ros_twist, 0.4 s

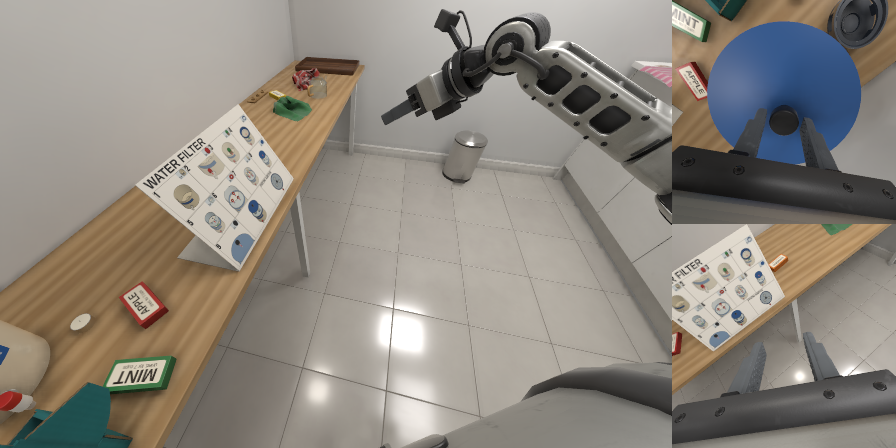R 566 -286 364, 66 38 -65, 50 -87 0, 47. L 415 603 302, 0 0 -100, -5 100 0, 42. Base. Camera 116 -23 576, 66 -20 -73, -29 -96 0

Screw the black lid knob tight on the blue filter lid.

right_twist: {linear: {x: 0.000, y: 0.000, z: 0.000}, angular: {x: 0.00, y: 0.00, z: 0.00}}
right_gripper: {position: 0.047}
left_twist: {linear: {x: -0.001, y: 0.001, z: 0.001}, angular: {x: 0.00, y: 0.00, z: 0.06}}
left_gripper: {position: 0.042}
cmd_vel: {linear: {x: 0.000, y: 0.000}, angular: {z: 0.000}}
